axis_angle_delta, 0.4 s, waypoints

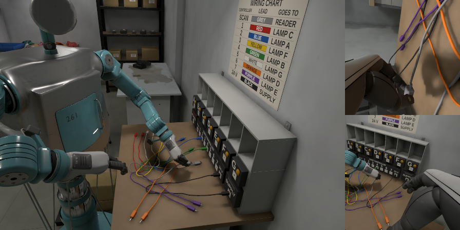R 362 -199 296, -24 46 -85, 82 57 8, 96, tips 15 -12 123, 21 106 124, 4 106 125. L 488 203 62, 55 39 -74, -58 82 0, 5, tips 15 -33 124, 16 -60 126, 6 -45 63. Base. Camera 683 -536 692, -30 84 -46, 93 36 3

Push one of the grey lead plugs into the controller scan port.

right position: 0.0 0.0 0.0; thumb: 0.0 0.0 0.0
left position: 0.0 0.0 1.3; rotation: 0.10 0.97 0.22 0.1; gripper: 0.0; thumb: 0.2 -1.7 -0.6; index: 0.3 1.7 -0.6; middle: 0.0 0.0 0.0
base: 0.0 0.0 0.0
